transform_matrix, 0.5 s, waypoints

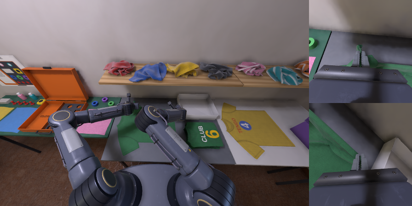R 606 -144 67, 71 12 -70, 55 -71 43, 4. L 639 177 106, 76 -2 -65, -2 -100 0, 5. Base. Head 0 48. Camera 52 2 774, 67 0 -74, 0 -100 0
right matrix: 0.445 0.549 0.707 0.606 0.690 -0.714 0.120 -0.144 0.571 0.434 -0.697 0.067; gripper: 0.004
left matrix: 0.646 -0.023 0.763 0.639 -0.013 -1.000 -0.019 0.177 0.763 0.002 -0.646 0.106; gripper: 0.005
base: 0.000 0.000 0.000
head: 0.002 0.837

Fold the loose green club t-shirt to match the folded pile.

right matrix: 0.601 0.320 0.733 0.629 0.403 -0.913 0.069 -0.144 0.691 0.254 -0.677 0.067; gripper: 0.007
left matrix: 0.646 -0.023 0.763 0.682 -0.014 -1.000 -0.018 0.176 0.763 0.001 -0.646 0.108; gripper: 0.007
head: 0.005 0.836
